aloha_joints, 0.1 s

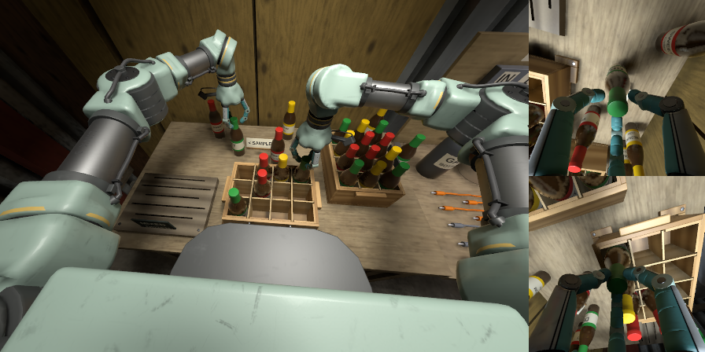R joints 92 29 -91 107 125 -107 -23, 470 -100 194, 1 1 -100, -70 71 0, 21, tips 0 -18 146, 17 9 146, -16 10 146. L joints 91 15 -93 46 -121 107 42, 660 165 185, 0 0 -100, 71 71 0, 40, tips 0 27 147, 24 -14 147, -24 -14 147. Torso joints 384. Base. Camera 100 5 628, 57 4 -82, 7 -100 0
[1.586, 0.263, -1.632, 0.805, -2.115, 1.862, 0.733, 0.28, 0.000, 0.027, 0.147, 0.024, -0.014, 0.147, -0.024, -0.014, 0.147, 1.598, 0.507, -1.593, 1.865, 2.176, -1.869, -0.396, 0.15, 0.000, -0.018, 0.146, 0.017, 0.009, 0.146, -0.016, 0.010, 0.146, 0.384, 0.000, 0.000, 0.000]

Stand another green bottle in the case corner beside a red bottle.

[1.585, 0.259, -1.632, 0.796, -2.114, 1.862, 0.728, 0.12, 0.000, 0.014, 0.142, 0.007, -0.004, 0.140, -0.008, -0.005, 0.140, 1.584, 0.507, -1.595, 1.863, 2.161, -1.864, -0.401, 0.16, 0.000, -0.020, 0.146, 0.018, 0.010, 0.146, -0.018, 0.011, 0.146, 0.384, 0.000, 0.000, 0.000]
